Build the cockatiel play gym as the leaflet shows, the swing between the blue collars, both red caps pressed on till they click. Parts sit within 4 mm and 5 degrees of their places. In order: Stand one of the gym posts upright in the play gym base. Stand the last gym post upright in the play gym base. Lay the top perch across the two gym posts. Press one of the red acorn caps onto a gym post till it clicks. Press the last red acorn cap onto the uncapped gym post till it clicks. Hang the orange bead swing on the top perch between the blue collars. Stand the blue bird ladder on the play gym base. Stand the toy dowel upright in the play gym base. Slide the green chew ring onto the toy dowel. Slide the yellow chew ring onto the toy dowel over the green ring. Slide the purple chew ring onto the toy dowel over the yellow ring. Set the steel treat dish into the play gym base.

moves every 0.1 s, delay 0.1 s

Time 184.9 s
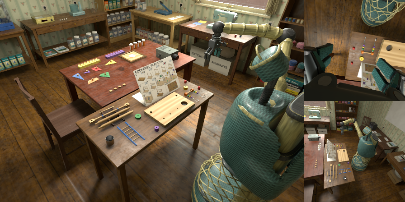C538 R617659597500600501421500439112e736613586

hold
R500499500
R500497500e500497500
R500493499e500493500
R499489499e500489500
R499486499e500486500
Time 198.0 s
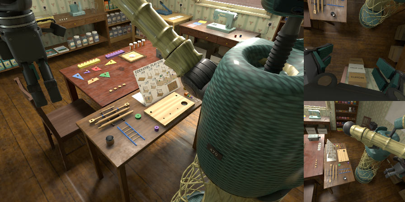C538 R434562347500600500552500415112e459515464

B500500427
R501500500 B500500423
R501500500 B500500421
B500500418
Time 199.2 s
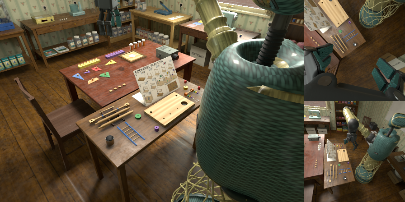C538 R459562459500600500482500402112e555516529

B500500422
B500500425
B500500428
B500500432
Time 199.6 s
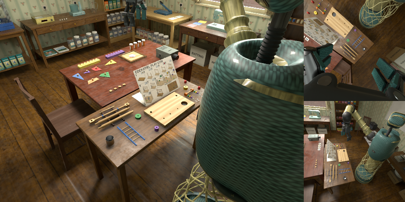C538 R480562484500600500462500407112e593516534

B500500436
R499499498 B500500442
B500500447
B500500453
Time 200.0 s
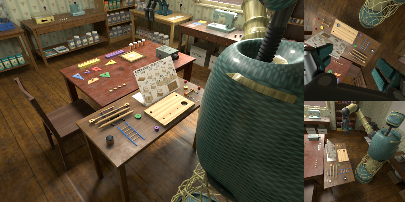C538 R507561506500600500443500418112e624516530

B500500458
R499500499 B500500464
B500500470
R498500499 B500500477
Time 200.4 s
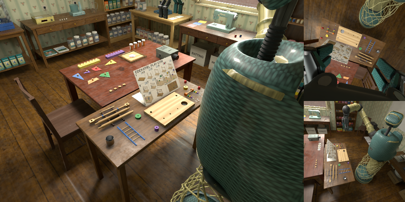C538 R525561516500600500433500426112e644515525

B500500484
R498500499 B500500490
hold
hold
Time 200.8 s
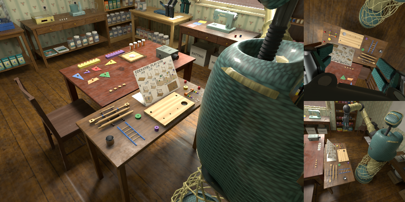C538 R533561519500600500429500430112e652515522

hold
R494510498500497498500
R489522497500494497500
R481534496500491495500
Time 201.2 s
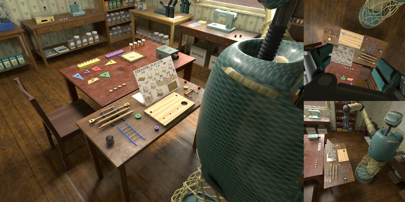C538 R532563519501600500430501429112e651515522

R476540495500489493500e464502510
R473545494500487492500e457504512
R472546494499486492500e454504510
R473544495499486493500e454505509
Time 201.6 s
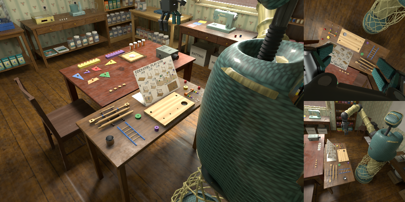C538 R523580517511599501443507418112e636516526

R473545495499485493489e452508508
R473545494499485492500e449510507
R471545494499484492476e447512506
R470544494499484493500e449514505
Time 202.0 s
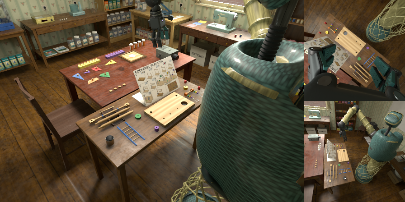C538 R511599515523597503463511408100e614519529

R471544494499485494477e450517503
R472544495498485494500e452519502
R473544496498485495476e453521501
R472545496498486496500e455523500
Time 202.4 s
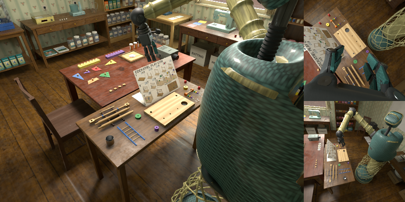C538 R499618513532594507487512402067e592526531

R471545495499487496481e456525499
R472544495499487496500e457526497
R472544495499488497500e458527495
R471544496499488497500e460528494
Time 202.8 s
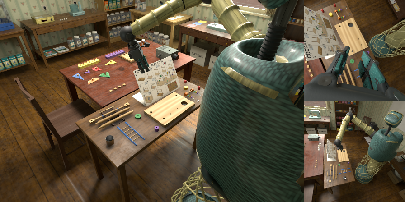C538 R486638511538592511508509401037e572537530

R471545496499488498500e460530493
R471545496499488498500e462530491
R472545495499488498500e463532490
R471544495500488498500e464533488
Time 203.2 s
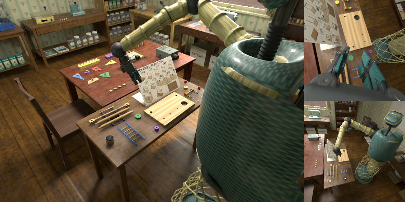C538 R474658509540590516526506404037e554550527

R471543495500489498500e465533486
R471544495500489498500e466534484
R471543496500490499500e468534483
R471544495500490499500e469535481
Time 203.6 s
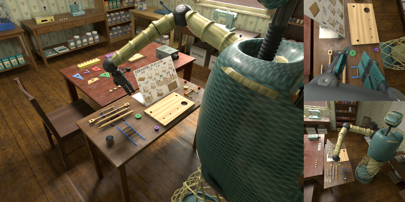C538 R461677507541589522542503409037e538565520

R471544495500491499500e469537479
R471544495501492499500e470539477
R472543496501492499500e473539476
R474544495501492499500e476539475
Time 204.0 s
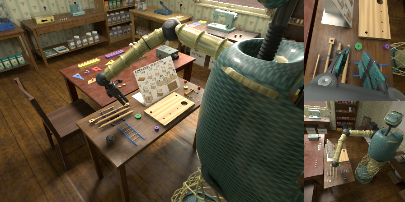C538 R449696504541587527554501416037e524582511

R477541497501493499500
R484534498501495500500
R491525499501497501500
R496514501
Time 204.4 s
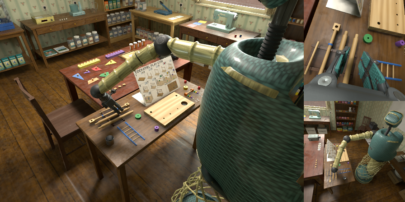C538 R439714502541586531562499421037e515598500

R499508501
hold
R499501500
R500500501500500500500e503503503
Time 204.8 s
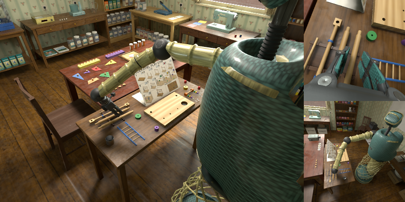C538 R438718502540586532563500422037e514601498

hold
hold
hold
hold
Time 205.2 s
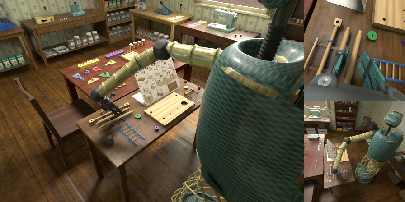C538 R438718503539586532563500422037e514602499

R501510498500499500500
R502521496
R502526496500499500500
R499524499
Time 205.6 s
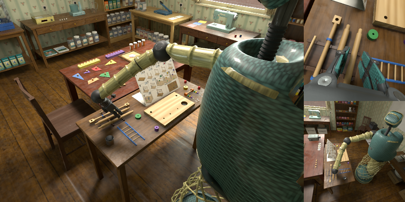C538 R439723502539586532563500423037e514605498

R499519499
R501513500e500513498
R500506500
R500504500
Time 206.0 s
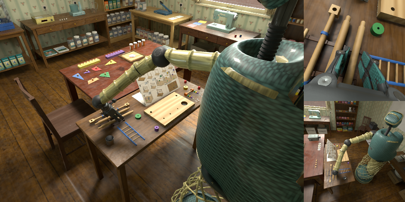C538 R439731501539586532564500423037e513611495

R500501500
hold
hold
hold
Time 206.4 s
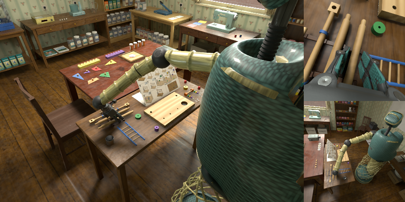C538 R439732501539586532564500423037e513612495

R500500500500500500463
hold
hold
hold
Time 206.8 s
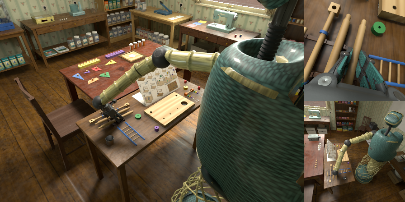C538 R439732501539586532564500423021e513612495

hold
hold
R500489500499500502500
R501478501498501504500
R504473505495503508500
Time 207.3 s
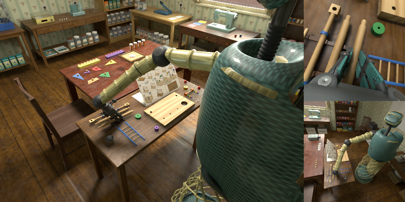C538 R439729502537587532564501423020e513610496

R508474507492504512500e530471541
R510476511490505514500
R513480512489505515500
R514482512490505516500
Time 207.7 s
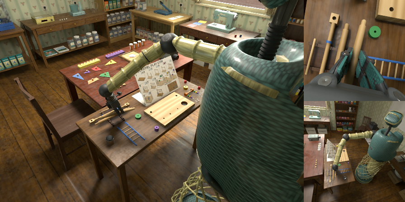C538 R442719505522595520559503419020e524598511

R515483511491504517500
R517485510491503517500e550489539
R518485509491502517500e555493538
R518487508492502517500
